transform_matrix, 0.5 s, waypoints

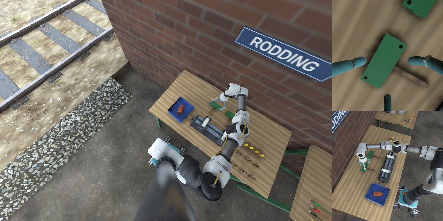R 720 -97 70, 0 0 -100, -100 0 0, 92, tips 0 -52 199, 45 26 200, -45 26 200. Base. Camera 25 29 1119, 28 22 -93, 61 -79 0
matrix: 0.002 -1.000 -0.002 0.720 -1.000 -0.002 0.004 -0.097 -0.004 0.002 -1.000 0.070; gripper: 0.092; thumb: 0.000 -0.052 0.199; index: 0.045 0.026 0.200; middle: -0.045 0.026 0.200
base: 0.000 0.000 0.000

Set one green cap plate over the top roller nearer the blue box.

matrix: 0.002 -1.000 -0.002 0.720 -1.000 -0.002 0.004 -0.097 -0.004 0.002 -1.000 0.019; gripper: 0.093; middle: -0.046 0.026 0.200
